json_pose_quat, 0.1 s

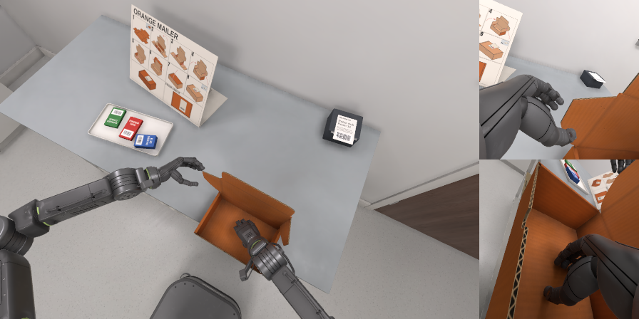R 492 -16 14, 0 0 -100, 49 87 0, 36, tips 12 16 104, 17 64 105, 4 67 105, -10 69 103, -23 70 92. L 572 188 173, 19 -86 -47, -98 -21 -1, 40, tips 13 -13 104, 18 -65 105, 3 -65 106, -11 -66 102, -23 -68 92. Base. Camera 419 -19 851, 35 16 -92, 47 -88 2
{"right": {"position": [0.492, -0.016, 0.014], "rotation": [0.002, 0.254, 0.967, 0.002], "gripper": 0.036, "thumb": [0.012, 0.016, 0.104], "index": [0.017, 0.064, 0.105], "middle": [0.004, 0.067, 0.105], "ring": [-0.010, 0.069, 0.103], "little": [-0.023, 0.070, 0.092]}, "left": {"position": [0.572, 0.188, 0.173], "rotation": [0.321, 0.667, -0.539, 0.402], "gripper": 0.040, "thumb": [0.013, -0.013, 0.104], "index": [0.018, -0.065, 0.105], "middle": [0.003, -0.065, 0.106], "ring": [-0.011, -0.066, 0.102], "little": [-0.023, -0.068, 0.092]}, "base": [0.000, 0.000, 0.000]}

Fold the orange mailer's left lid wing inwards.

{"right": {"position": [0.491, -0.019, 0.003], "rotation": [-0.001, 0.258, 0.966, -0.003], "gripper": 0.043, "thumb": [0.012, 0.012, 0.104], "index": [0.018, 0.066, 0.105], "middle": [0.003, 0.067, 0.105]}, "left": {"position": [0.574, 0.163, 0.171], "rotation": [0.320, 0.672, -0.531, 0.405]}}
